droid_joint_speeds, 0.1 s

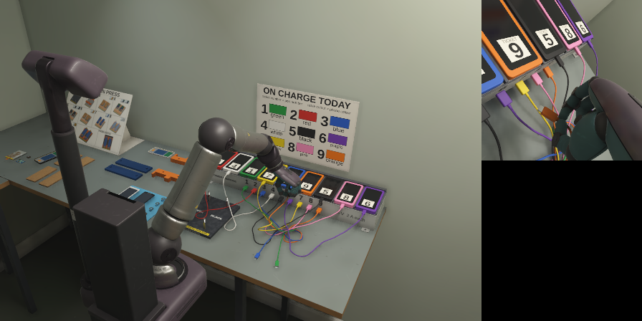R joints 28 33 27 89 -56 60 89, 571 -171 922, -10 1 -99, 37 -93 -5, 0, tips 18 40 107, 19 54 109, 6 45 62, -10 43 56, -22 42 50. Torso joints 594. Base. Camera -622 -645 1802, 76 43 -49, 49 -87 0

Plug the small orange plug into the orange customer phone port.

[-0.18, 0.44, -0.14, -0.69, 0.17, 0.59, 0.40, 1.00, 0.000, 0.000, 0.000, 0.000, 0.000, 0.000, 0.000, 0.000, 0.000, 0.000, 0.000, 0.000, 0.000, 0.000, 0.000, -0.006, 0.000, 0.000, 0.00]
